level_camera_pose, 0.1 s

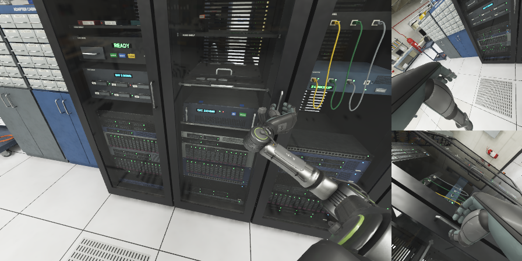R 369 317 709, 19 -8 98, 98 -7 -20, 28, tips 17 33 148, 25 79 149, 5 79 149, -15 79 145, -33 82 130. L -552 148 25, 0 100 0, 53 0 -85, 114, tips 18 13 147, 25 -124 148, 5 -124 149, -15 -125 145, -33 -123 122. Camera 1331, 0 53 85, 100 0 0
R592579427519492598598493480028t500500500i500500500m500500500r500500500l500500500 L362537256500600500553500415114t500500500i500500500m500500500r500500500l500500500

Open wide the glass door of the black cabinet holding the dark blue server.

R593579432518491598598495481017t500506500i500495500m500495500r500495500l500495500
